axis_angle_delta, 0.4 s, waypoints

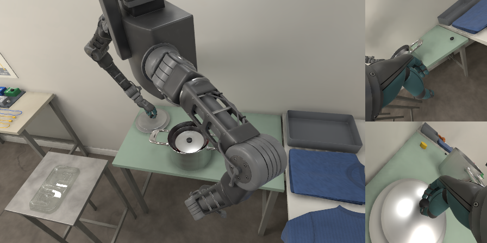R -38 -418 56, 1 -1 -100, -51 86 -1, 24, tips 15 27 124, 24 65 125, 7 66 125, -10 43 56. L 36 392 217, 1 2 -100, 71 71 2, 47, tips 15 -16 124, 24 -78 125, 7 -78 125, -10 -41 66. Base. Camera 274 771 1171, -29 -64 -71, -85 51 -11

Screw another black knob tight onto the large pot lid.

right position: -0.1 -0.1 0.2; rotation: 0.24 0.97 -0.01 0.5; gripper: 0.8; thumb: 0.3 2.3 -0.7; index: -0.2 -1.4 -0.4; middle: 0.0 -1.0 -0.4; ring: 0.0 0.0 0.0
left position: 0.0 0.0 0.0; gripper: 4.7; thumb: 0.0 0.0 0.0; index: 0.0 -0.1 0.0; middle: 0.0 0.0 0.0; ring: 0.0 0.0 -0.1
base: 0.0 0.0 0.0
